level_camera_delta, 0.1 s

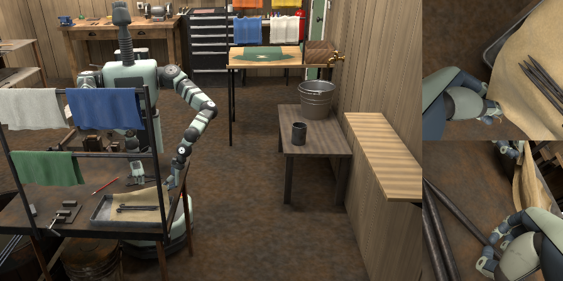R -378 1006 1451, 0 100 1, 30 1 -95, 0, tips 15 30 90, 16 47 91, 6 36 57, -8 34 51. L -266 948 1330, -89 41 -21, -44 -88 19, 0, tips 12 -39 105, 19 -44 106, 3 -38 104, -11 -38 102. Base. Camera 1724, -2 47 88, 100 4 0

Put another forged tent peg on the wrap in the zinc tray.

R500495500500500500501t501504498i500496498m500500497r500500499 L500500500t505467483i496523489m501508495r500500500 B500500500
